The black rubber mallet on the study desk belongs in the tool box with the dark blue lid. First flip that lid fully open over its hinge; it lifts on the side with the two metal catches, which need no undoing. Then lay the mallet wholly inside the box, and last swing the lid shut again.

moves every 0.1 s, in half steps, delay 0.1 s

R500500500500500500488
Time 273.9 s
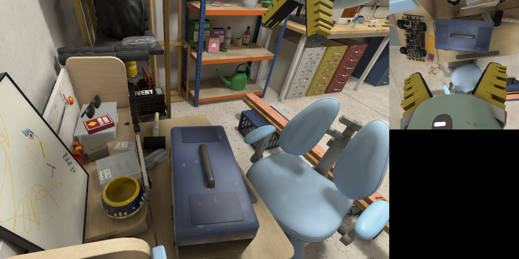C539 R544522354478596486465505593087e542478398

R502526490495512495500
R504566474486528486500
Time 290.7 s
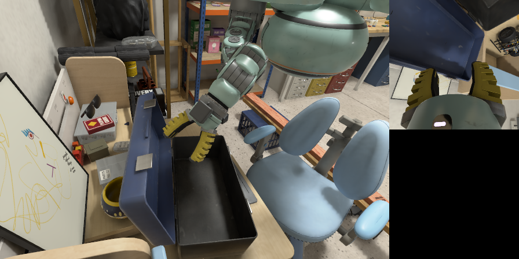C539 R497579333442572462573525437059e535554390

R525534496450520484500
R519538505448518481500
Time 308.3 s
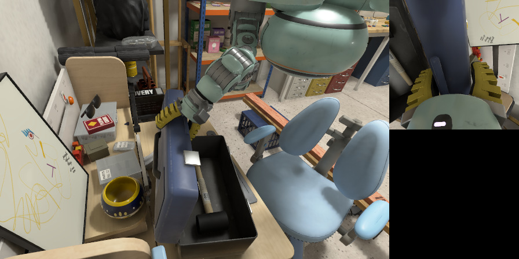C539 R492585353437576484424435491063e536564395

R591518501488490522500e590562529
R589526503487488516509e592556532
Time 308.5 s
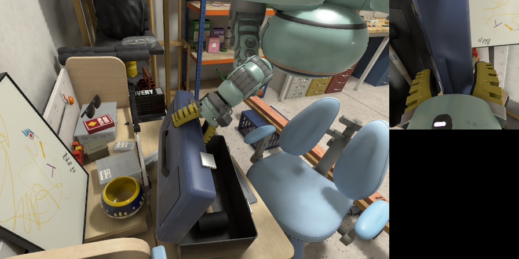C539 R501585353430568478432427492065e545571398

R584530504488488508500e583544536
R581536503489488504512e574536541
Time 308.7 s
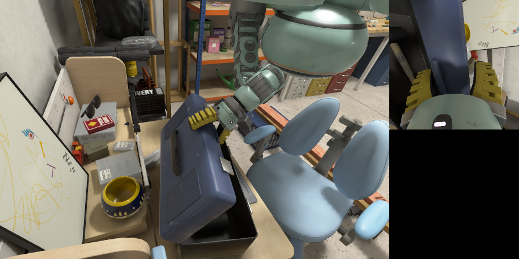C539 R511588354427563472436423492065e555577401

R573546502490488498500e566530543
R566554503488488496500
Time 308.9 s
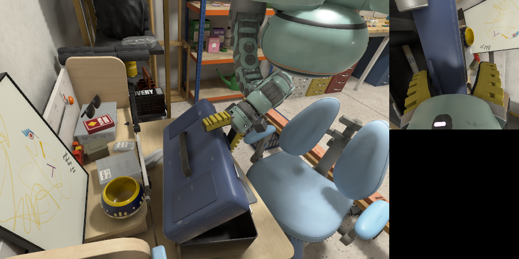C539 R520592354428560466438422493078e564581406

R556562503488488496500
R548570504490488496500
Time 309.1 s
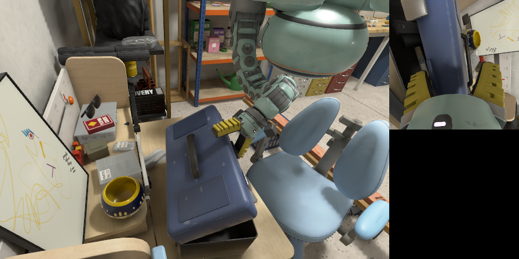C539 R527597354431560460437423493078e569585411

R536570504492488497500
R528568503494490497500
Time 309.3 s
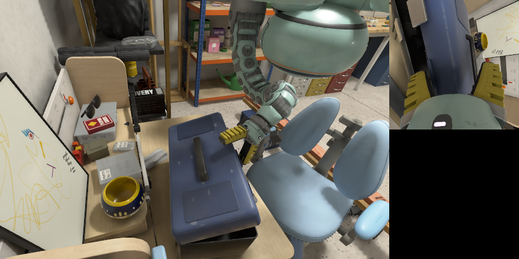C539 R533605355433559455436423493079e572590416

R522558502494494497500
R520552503
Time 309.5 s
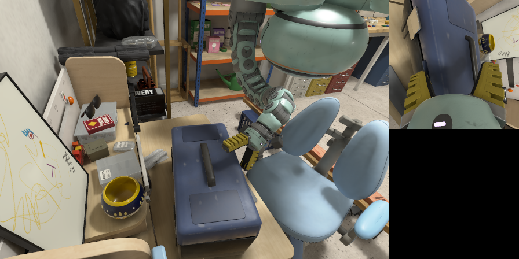C539 R536612355436559451436424493078e572594420

R518544503
R516538501500500498500
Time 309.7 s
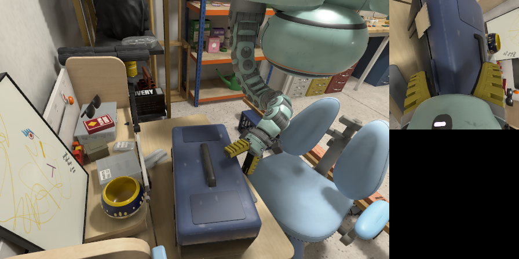C539 R538618356436559450435424493078e572596422

R512536500
R508532501
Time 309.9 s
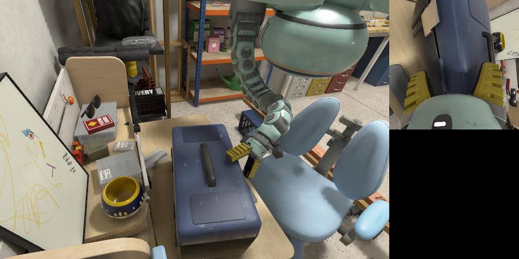C539 R540622356437559450435424493078e573598422

R504524503
hold
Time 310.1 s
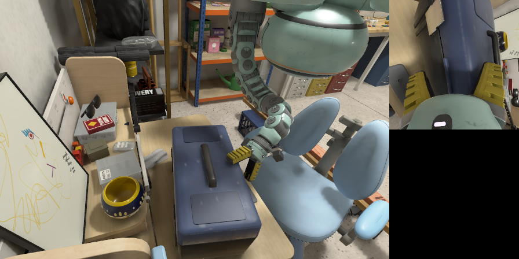C539 R541625356436559450435424493081e573599423

hold
R500510502503498496508
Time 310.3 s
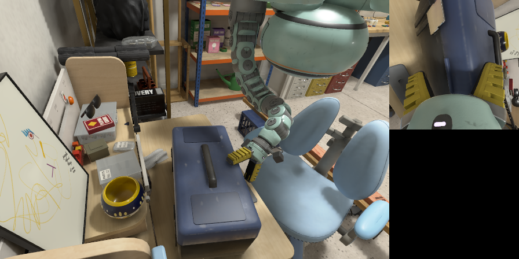C539 R541626356436558450436424494082e573599423

hold
R500508502501500496500
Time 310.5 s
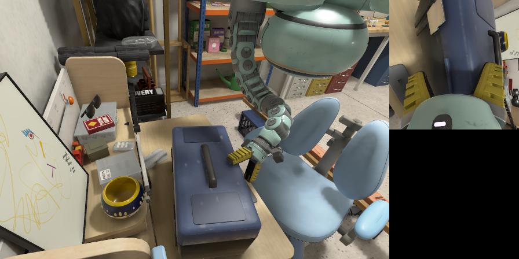C539 R541626356436558450436423493082e573599423

hold
hold
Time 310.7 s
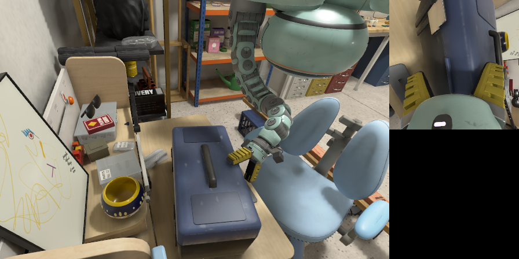C539 R541626356436558449436424493083e573599423

R506486503503500496510
R513460504503500494503
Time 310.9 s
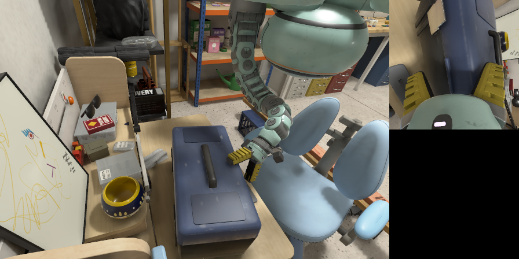C539 R541626356436558449436424493083e573599423

R519432497500500490500
R519422493501500484500
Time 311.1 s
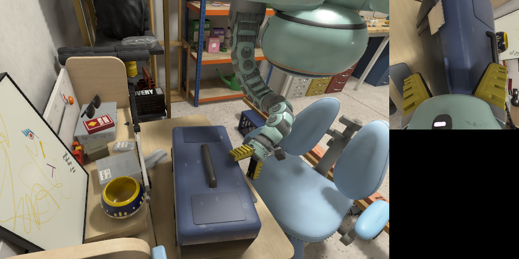C539 R543622356437560450434425492087e574597423

R522414491502498478500
R521416493502498476500
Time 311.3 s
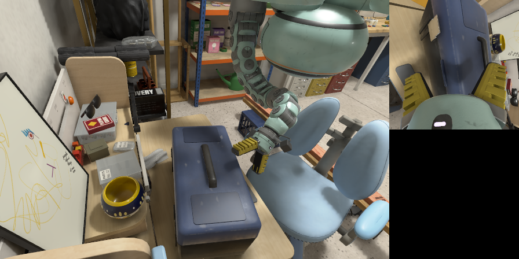C539 R545614356441563450430429492085e577592421

R513444494503500484500e514448480
R505480497
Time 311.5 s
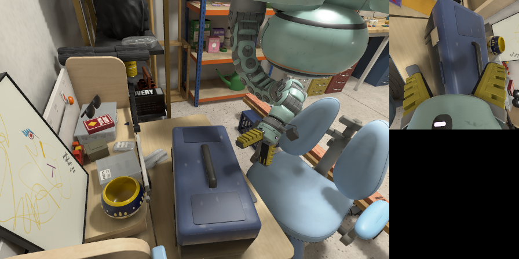C539 R547604355447569450424435491085e578585418

hold
hold
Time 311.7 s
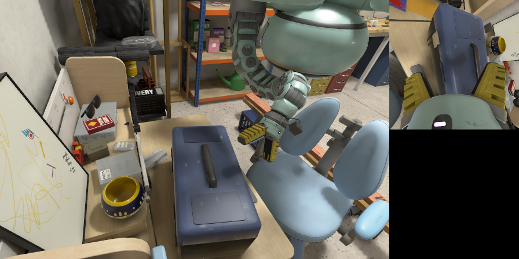C539 R548602355449571451422438491085e579582417

hold
hold
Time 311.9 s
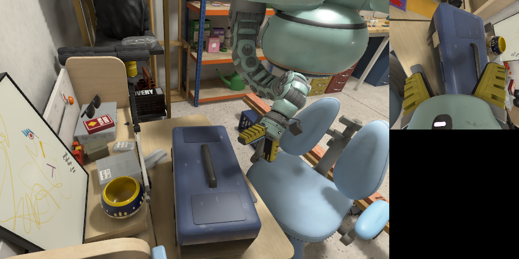C539 R548602355449570451423437491085e579582417

R500498500
R498498498
R498498498
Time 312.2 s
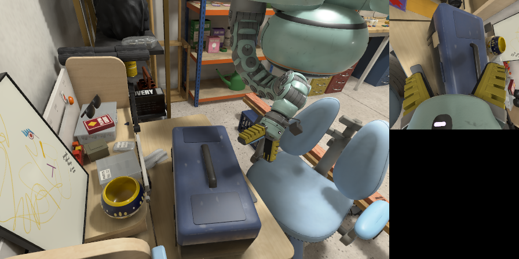C539 R548602355449570451423437491085e579582417

hold
hold
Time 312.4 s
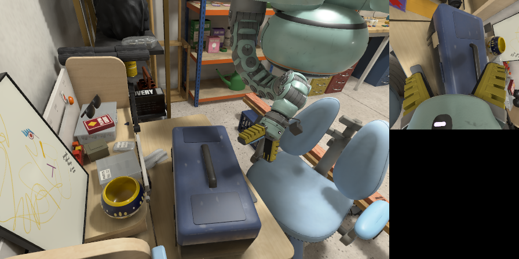C539 R548602354449570451423437491085e579582417

hold
hold
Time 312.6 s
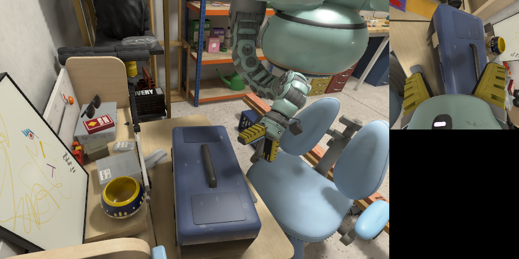C539 R548602354449570451423437491085e579582417

hold
hold
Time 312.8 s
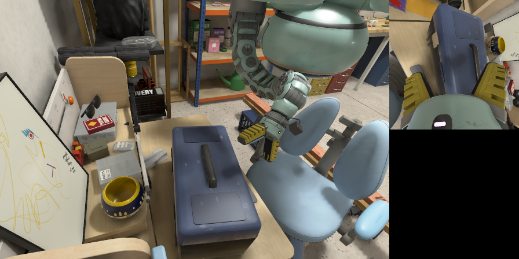C539 R548602354449570451423437491085e579582417

hold
hold
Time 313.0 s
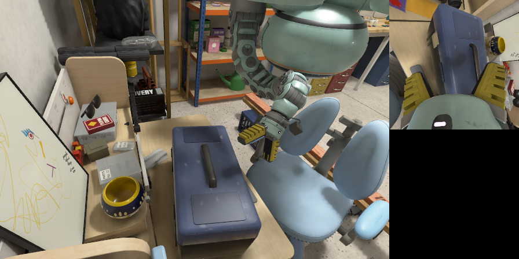C539 R548602354449570451423437491085e579582417

hold
hold
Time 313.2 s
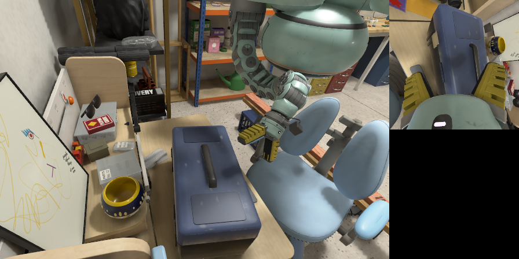C539 R548602354449570451423437491085e579582417

done
